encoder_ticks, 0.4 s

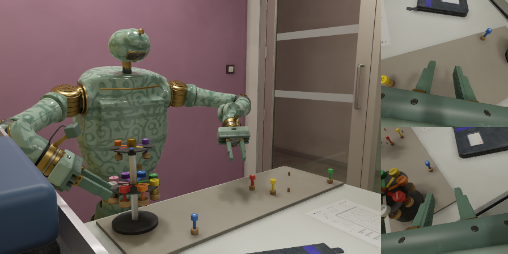R joints 81 49 -52 59 -92 93 -96, 657 -316 192, 27 76 -60, 94 -34 0, 36. L joints 80 66 -75 126 63 -54 -128, 555 194 158, 66 -42 -63, -55 -84 -1, 33. Torso joints 221. Base. Camera 1327 -560 458, -80 58 -18, 59 81 -1
2966,2608,1461,2723,997,3111,955,36,2953,2796,1197,3487,2767,1435,593,33,221,0,0,2048

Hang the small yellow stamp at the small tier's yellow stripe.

2966,2607,1461,2722,997,3112,955,36,2847,2890,1212,3437,2602,1544,677,33,221,0,0,2048
